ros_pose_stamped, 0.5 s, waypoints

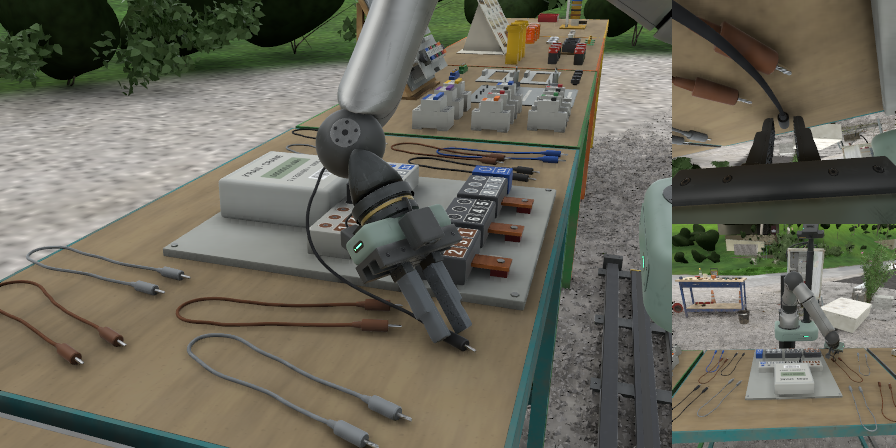R 326 280 820, -60 37 -71, -53 -85 0, 21. Base. Camera 205 916 1170, 33 -88 -35, -94 -35 -1
pose: {position: {x: 0.3264, y: 0.2799, z: 0.8203}, orientation: {x: -0.889, y: 0.252, z: 0.368, w: 0.107}}
gripper: {position: 0.0211}
base: {forward: 0.0000, left: 0.0000, turn_left: 0.000}

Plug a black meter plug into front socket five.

pose: {position: {x: 0.3264, y: 0.2798, z: 0.8160}, orientation: {x: -0.888, y: 0.253, z: 0.368, w: 0.110}}
gripper: {position: 0.0001}
